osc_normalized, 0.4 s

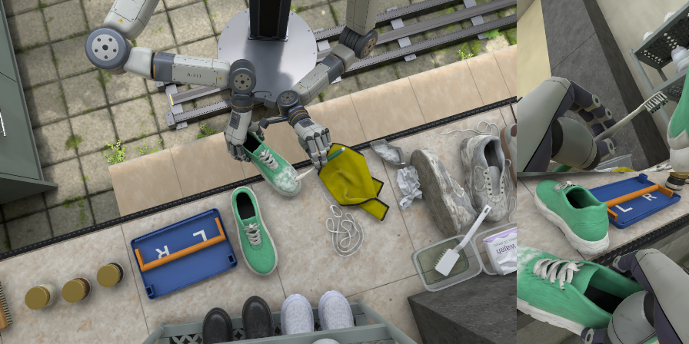R 545 -29 41, 28 42 -86, 83 -55 0, 57, tips 15 12 124, 21 85 126, 4 84 125, -12 83 122, -27 83 109. L 589 156 67, 90 40 -15, -9 -17 -98, 5, tips 15 -34 124, 24 -56 125, 6 -54 124, -10 -43 57, -22 -41 51. Base. Camera 752 -11 1066, -13 0 -99, -5 100 0

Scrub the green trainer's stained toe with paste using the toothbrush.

[0.000, 0.000, 0.000, 0.000, 0.000, 0.000, 0.12, 0.000, 0.000, 0.000, 0.000, 0.000, 0.000, 0.000, 0.000, 0.000, 0.000, 0.000, 0.000, 0.000, 0.000, 0.000, 0.057, -0.047, -0.019, 0.300, 0.276, -0.035, 1.00, 0.003, 0.011, 0.006, 0.000, 0.000, 0.000, 0.000, 0.006, -0.003, 0.000, 0.000, 0.000, 0.000, 0.000, 0.000, 0.000, 0.000, 0.000]
